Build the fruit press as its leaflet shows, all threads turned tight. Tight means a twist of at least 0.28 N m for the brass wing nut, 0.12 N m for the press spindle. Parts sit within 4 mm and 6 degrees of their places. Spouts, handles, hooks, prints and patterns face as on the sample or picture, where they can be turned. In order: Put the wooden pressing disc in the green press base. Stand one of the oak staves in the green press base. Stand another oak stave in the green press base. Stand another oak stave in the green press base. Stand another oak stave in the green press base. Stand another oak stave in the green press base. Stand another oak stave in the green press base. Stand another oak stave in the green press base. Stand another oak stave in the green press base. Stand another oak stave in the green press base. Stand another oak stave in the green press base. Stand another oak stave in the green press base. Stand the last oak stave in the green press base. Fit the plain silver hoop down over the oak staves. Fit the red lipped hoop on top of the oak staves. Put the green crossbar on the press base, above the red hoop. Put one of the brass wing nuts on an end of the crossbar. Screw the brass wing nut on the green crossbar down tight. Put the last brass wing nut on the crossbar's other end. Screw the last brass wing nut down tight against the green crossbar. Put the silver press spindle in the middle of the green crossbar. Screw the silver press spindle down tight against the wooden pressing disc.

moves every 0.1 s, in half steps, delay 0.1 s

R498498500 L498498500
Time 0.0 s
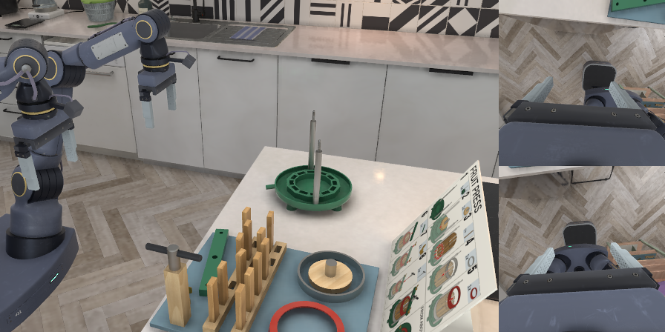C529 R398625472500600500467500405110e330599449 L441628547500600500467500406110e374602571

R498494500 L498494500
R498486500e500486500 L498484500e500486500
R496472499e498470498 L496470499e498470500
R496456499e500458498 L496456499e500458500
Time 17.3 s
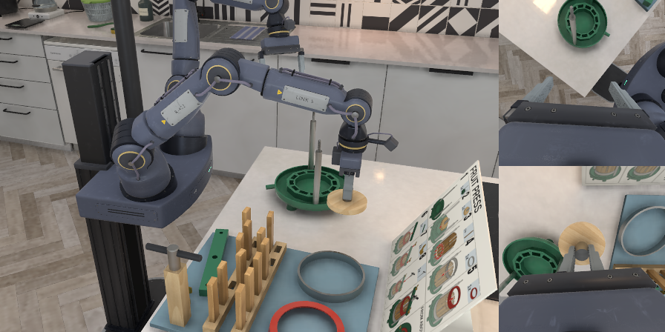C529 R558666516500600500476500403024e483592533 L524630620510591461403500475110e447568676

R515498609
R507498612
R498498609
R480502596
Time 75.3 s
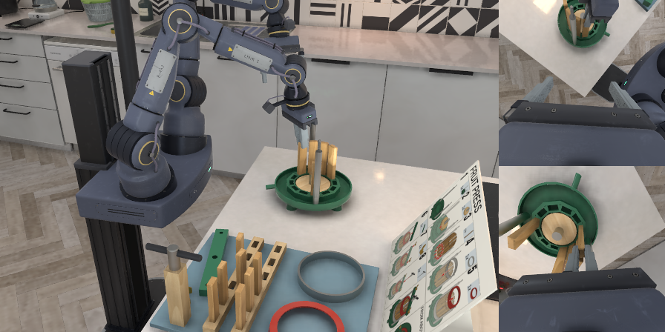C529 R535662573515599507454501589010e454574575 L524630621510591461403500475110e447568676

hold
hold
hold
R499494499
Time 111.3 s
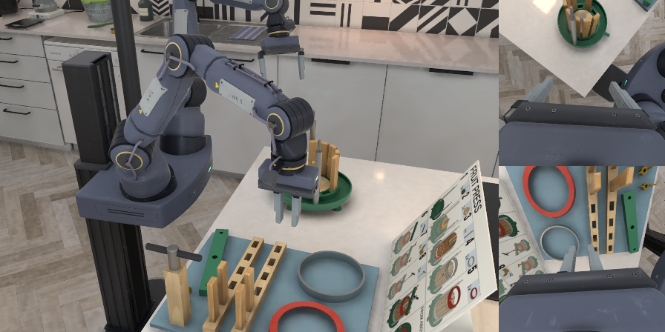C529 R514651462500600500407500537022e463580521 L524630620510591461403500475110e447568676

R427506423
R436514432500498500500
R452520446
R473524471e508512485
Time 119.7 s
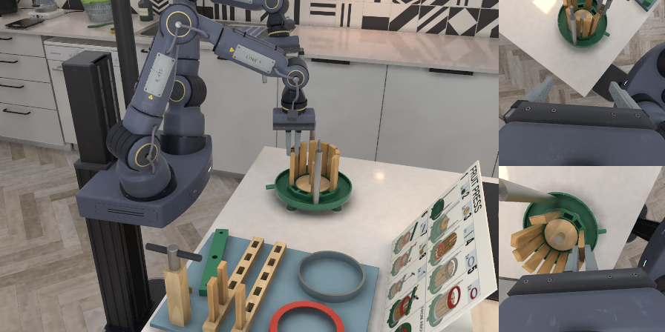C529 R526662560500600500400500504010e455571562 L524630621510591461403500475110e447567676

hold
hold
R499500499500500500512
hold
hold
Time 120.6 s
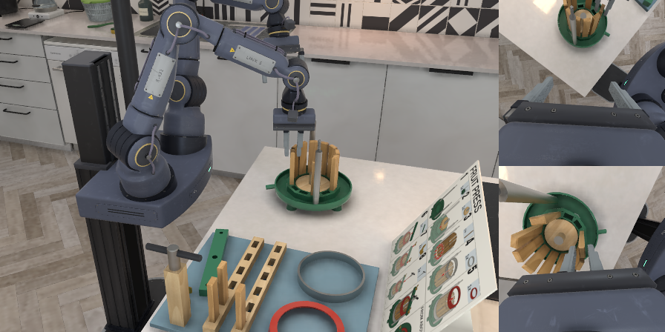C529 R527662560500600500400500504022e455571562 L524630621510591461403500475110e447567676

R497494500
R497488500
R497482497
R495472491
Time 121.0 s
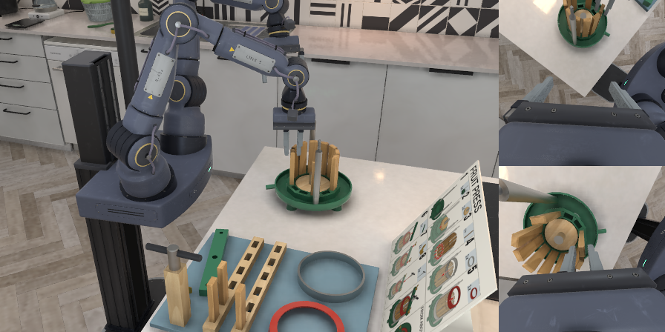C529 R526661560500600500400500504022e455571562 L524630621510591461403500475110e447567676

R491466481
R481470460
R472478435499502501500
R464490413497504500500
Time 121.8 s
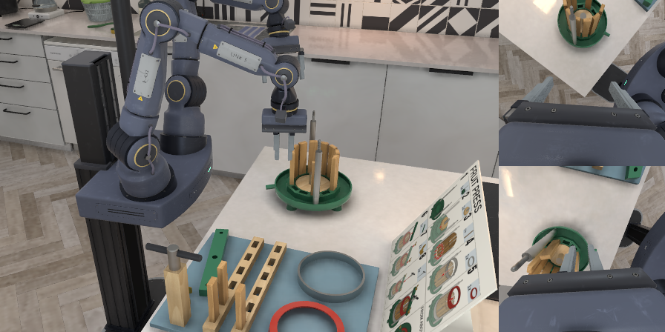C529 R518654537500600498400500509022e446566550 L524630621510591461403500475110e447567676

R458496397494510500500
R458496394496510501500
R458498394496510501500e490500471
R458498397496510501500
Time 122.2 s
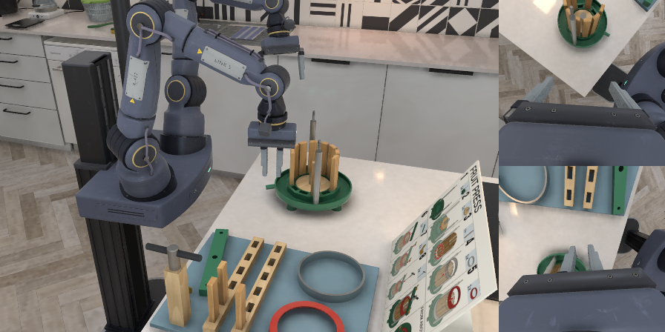C529 R509654515499600495401500516022e441565541 L524630621510591461403500475110e447567676

R456498395493510501500
R456496395493510501500
R458496397496508501500
R456498395496510501500
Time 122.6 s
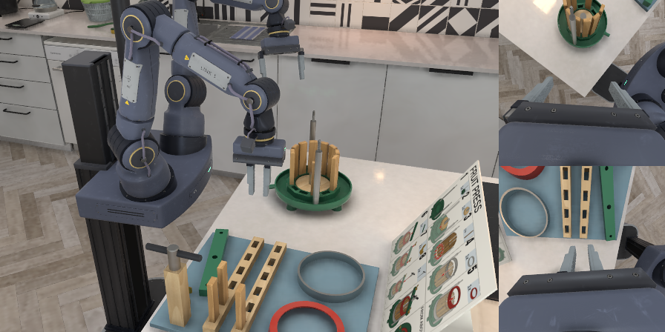C529 R501654493498600492403500523022e439565535 L524630620510591461403500475110e447568676

R459498398496510501500
R459498398496510501500
R458496397496510501500
R456498395494508500500
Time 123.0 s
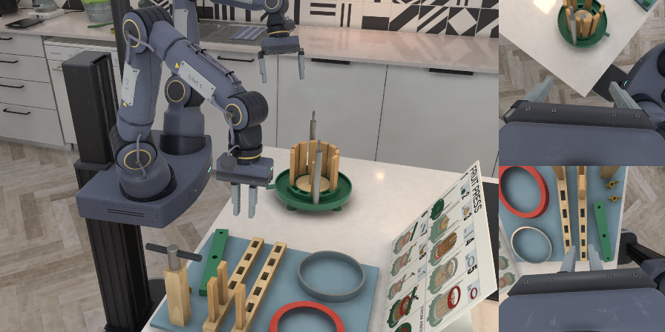C529 R492653472497599490404500529022e442567529 L524630620510591461403500475110e447568676

R460498403494506500500
R464508418496504501500
R474516437
R483522461
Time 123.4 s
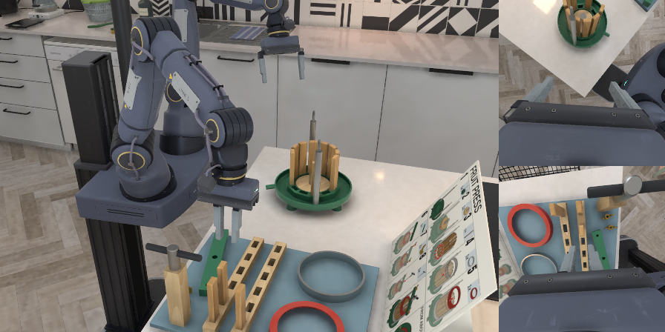C529 R484654452495599487406500534022e447571522 L524630620510591461403500475110e447568676

R491520481
R496512498
hold
hold
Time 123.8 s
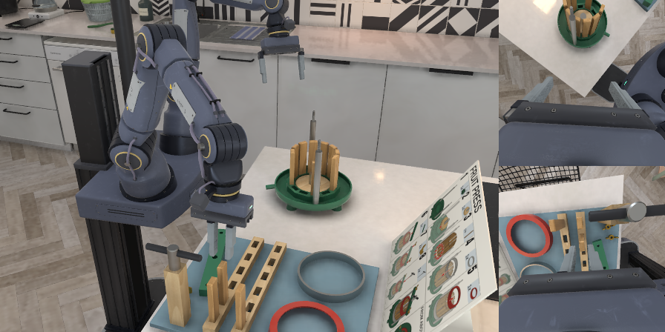C529 R482658446495599487406500534022e450573519 L524630620510591461403500475110e447568676

hold
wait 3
R498500504
hold
R500498503
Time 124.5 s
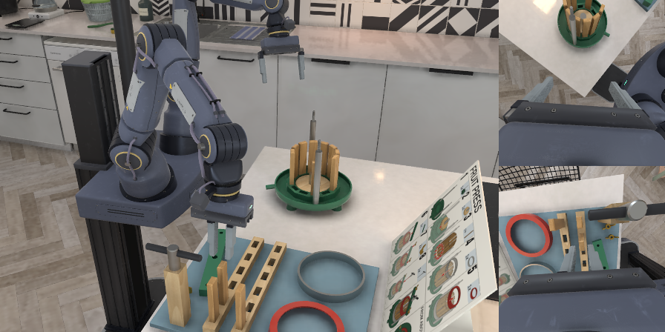C529 R482658447495599487406500534022e450573519 L524630620510591461403500475110e447568676

hold
R499498501
R499502501
R497508500
R497520500
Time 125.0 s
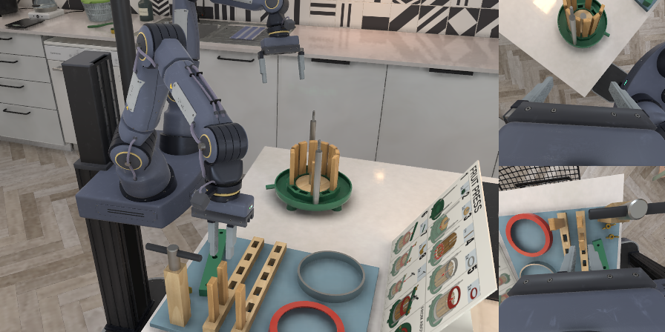C529 R482658447495599487406500534022e450573519 L524630620510591461403500475110e447568676

R499532501
R499532501
R497524500
R497514500
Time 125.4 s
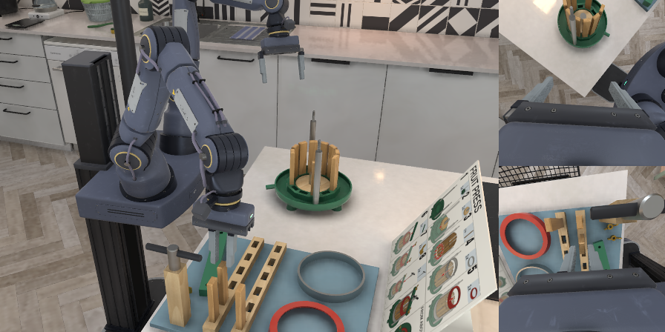C529 R482664447495599487406500534022e452574518 L524630620510591461403500475110e447568676

hold
hold
hold
R499498501500500500478
R499500501
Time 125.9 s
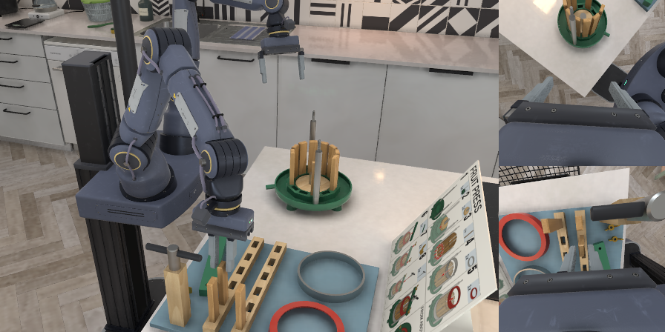C529 R482666446495599487406500534022e453575518 L524630620510591461403500475110e447568676

hold
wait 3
R499498501
R499496501
R499486501
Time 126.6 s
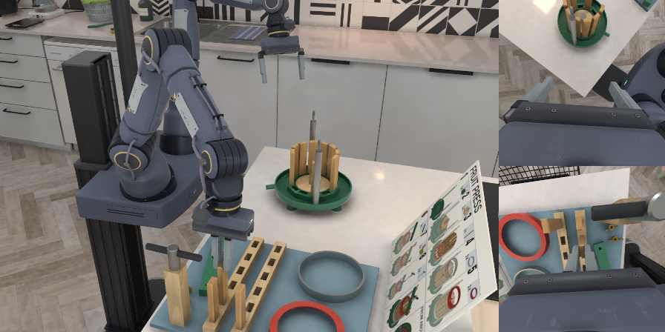C529 R482666446495599487406500534010e453575518 L524630620510591461403500475110e447568676

R499474501
R501464504
R510460510
R532466522500502500500
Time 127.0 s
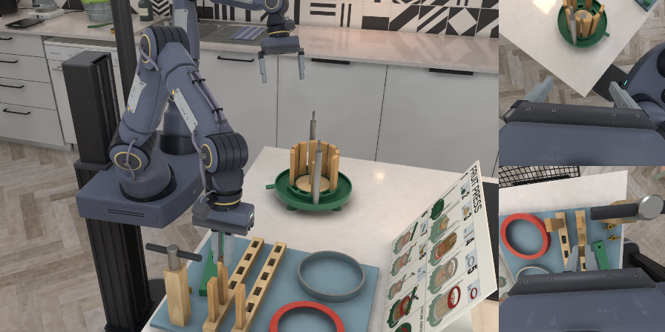C529 R483662447495599487406500534010e451574518 L524630620510591461403500475110e447568676

R556476536500504500500
R578484550500508500500e542508530
R589488556500514500500
R594488562500518500500
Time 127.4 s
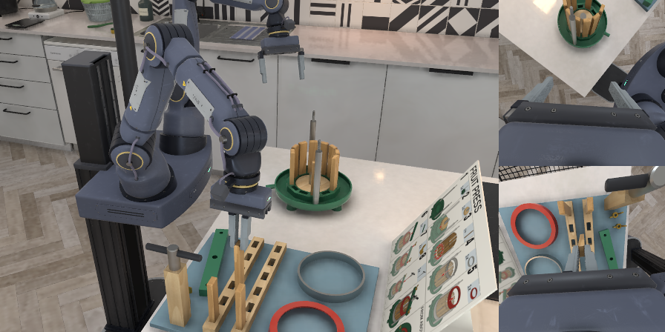C529 R493656453495599487407500537010e455574523 L524630620510591461403500475110e447567675

R596490564500520500500
R597490565500522497500
R599490564500522497500
R593488564500522500500
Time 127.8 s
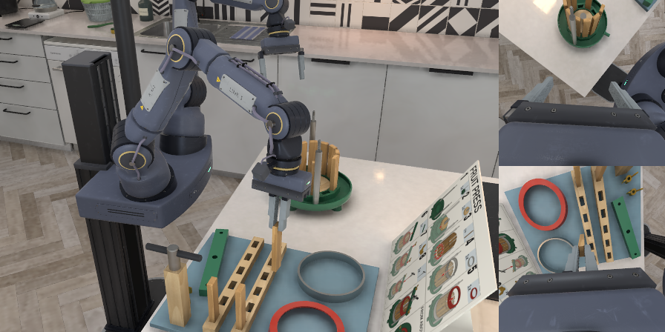C529 R513654466493599488413500550010e466578529 L524630620510591461403500475110e447567676

R590488566500522500500
R590490572500522500500
R588490576500522500500
R583490579500522500500
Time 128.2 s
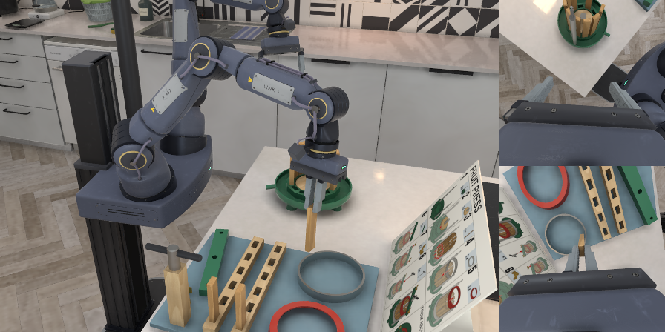C529 R533652480491599489422500563010e477586535 L524630620510591461403500475110e447567676

R577488584500522497500
R565488593500522497500
R554488601501522499500
R532490607500522500500
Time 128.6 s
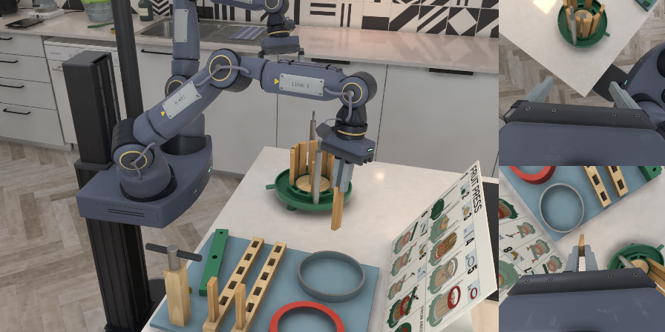C529 R549650497490599490433500574010e486594539 L524630620510591461403500475110e447567676

R515490615500522500500
R499490613500522500500
R492494609501520499500e487488565
R488500602501516499500
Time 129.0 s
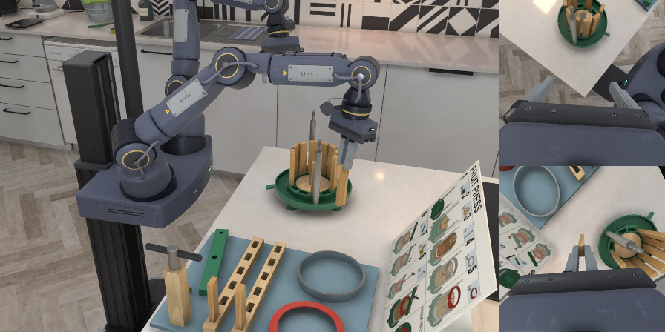C529 R554648520488599492446500584010e487595550 L524630621510591461403500475110e446567676

R485506592500510500500
R481514576
R480522560500502500500
R482520539
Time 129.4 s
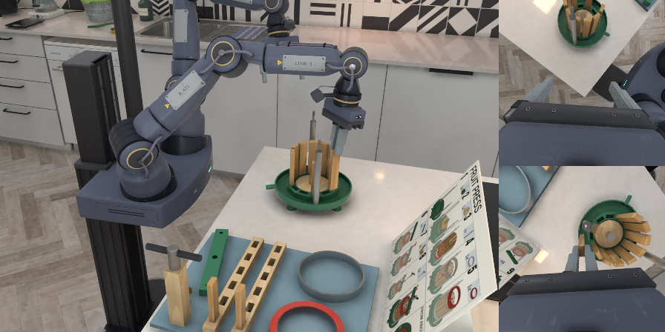C529 R552650540488599493453500588010e482592562 L524630621510591461403500475110e447568676

R485516525
R491508511
R494502503
hold
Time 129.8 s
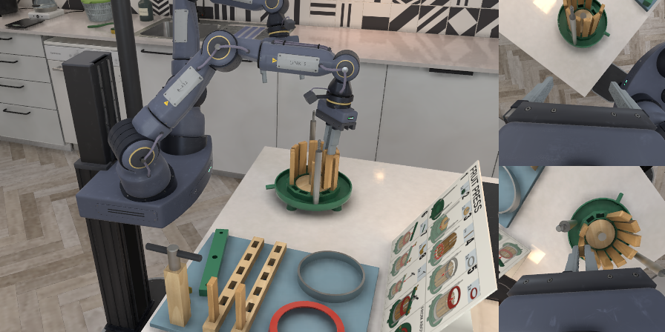C529 R549653546488599493453500588010e480590567 L524630621510591461403500475110e447568676

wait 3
R497498497
R499498496
hold
hold
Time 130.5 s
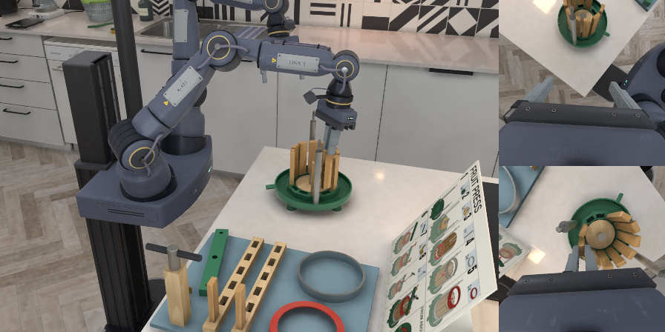C529 R549653546488599493453500588010e480590567 L524630621510591461403500475110e447568676

hold
R497504500
R497512500
R497520500
R497522500
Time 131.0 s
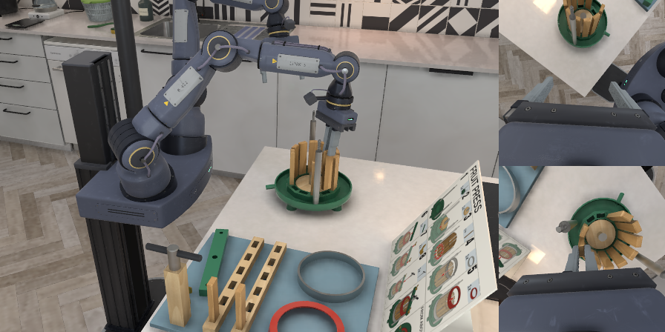C529 R549655546488599493453500588010e480590567 L524630621510591461403500475110e447568676

R496524498
R496522498
R499518499
R499514499
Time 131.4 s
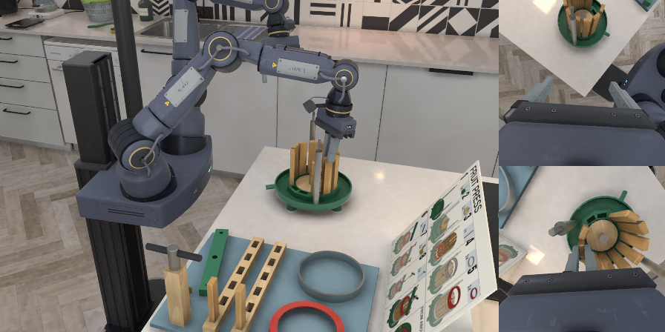C529 R549660546488599493453500588010e480591567 L524630621510591461403500475110e447568676

hold
hold
hold
R497500500500500500512
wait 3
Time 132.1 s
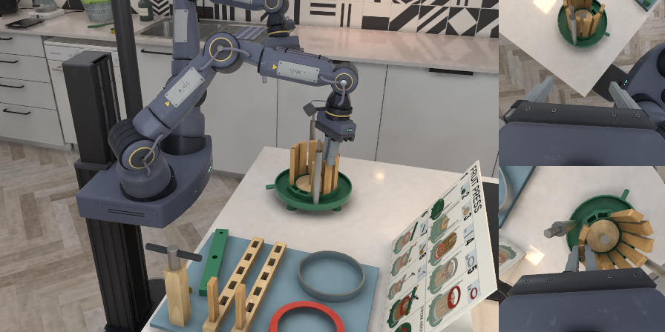C529 R549661546488599493453501588010e481592568 L524630621510591461403500475110e447568676

hold
hold
R497496497
R497494497
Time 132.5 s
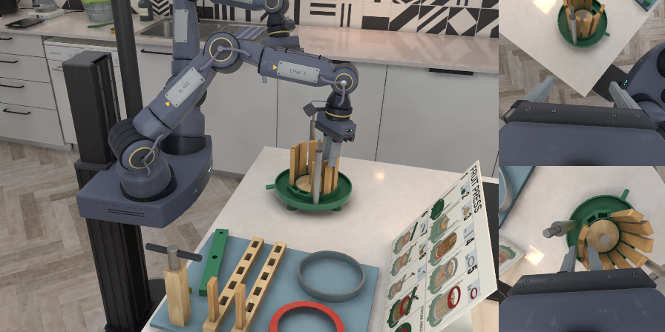C529 R549662546488599493453501588022e481592568 L524630621510591461403500475110e447568676

R499486499
R497476500
R496456498
R496438496
